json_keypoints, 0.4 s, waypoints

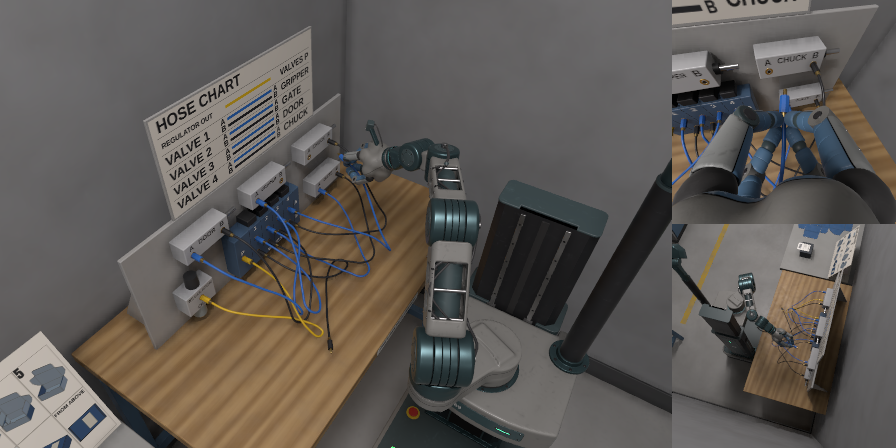R -202 -529 297, -20 -80 -57, -59 56 -58, 9, tips 0 -14 157, 14 0 158, 0 15 158, -14 0 158. Base. Camera 788 41 1146, -62 -39 -69, -54 84 1
{"arm": {"points": [-178.0, -433.4, 365.4, -192.8, -537.7, 306.0, -210.2, -521.3, 288.9], "thumb": [0.0, -13.7, 157.4], "index": [13.8, 0.0, 158.0], "middle": [0.0, 14.7, 157.7], "ring": [-14.4, 0.0, 157.7]}, "base": [0.0, 0.0, 0.000]}

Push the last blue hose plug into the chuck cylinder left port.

{"arm": {"points": [-200.3, -485.7, 339.7, -194.8, -591.2, 281.4, -212.5, -580.7, 266.3], "thumb": [0.0, -13.8, 157.4], "index": [15.0, 0.0, 158.1], "middle": [0.0, 10.7, 156.5], "ring": [-12.8, 0.0, 157.0]}, "base": [-0.1, 0.0, 0.000]}
